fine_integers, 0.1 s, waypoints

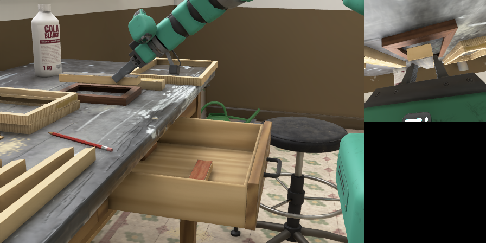R 434 731 208, -6 75 -66, -100 -8 1, 39. Camera -686 281 432, 93 23 -28, 24 -97 2
43425,73057,20755,-17890,16639,8192,3920

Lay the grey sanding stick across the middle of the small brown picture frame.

43622,73364,20750,-17741,16639,8159,2955
